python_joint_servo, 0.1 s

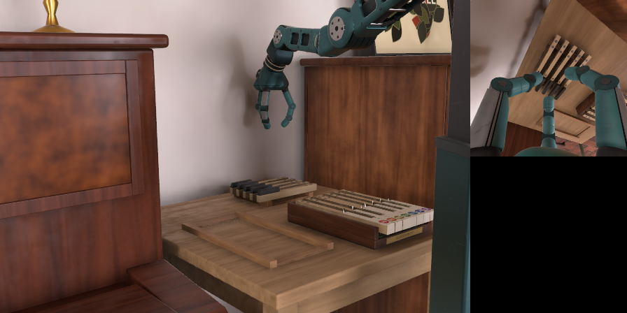R joints -23 57 38 7 -56 168, 663 261 200, 0 0 -100, -84 -54 0, 44, tips 0 -20 153, 31 18 153, -31 18 153. Torso joints 761. Base. Camera -845 481 371, 98 -7 -17, -8 -100 -2
arm.servo_j([-0.402, 0.999, 0.672, 0.130, -0.985, 2.940])
arm.gripper.move(0.044)
arm.move_thumb(0.000, -0.020, 0.153)
arm.move_index(0.031, 0.018, 0.153)
arm.move_middle(-0.031, 0.018, 0.153)
torso.move(0.761)
base.move(0.000, 0.000, 0.000)

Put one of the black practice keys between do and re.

arm.servo_j([-0.403, 0.999, 0.690, 0.128, -1.003, 2.943])
arm.move_thumb(0.000, -0.020, 0.152)
torso.move(0.735)
